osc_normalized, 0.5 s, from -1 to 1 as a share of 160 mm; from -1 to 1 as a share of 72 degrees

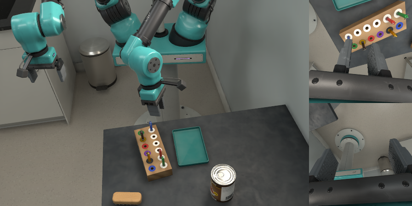R 663 -318 308, 0 0 -100, 0 -100 0, 94. L 704 47 182, 12 10 -99, 96 -27 9, 30. Camera 1483 174 968, -71 -12 -69, -7 99 -10

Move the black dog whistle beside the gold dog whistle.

[0.000, 0.000, 0.000, 0.000, 0.000, 0.000, -1.00, 0.208, -0.361, -0.260, 0.100, 0.029, -0.487, 0.35]
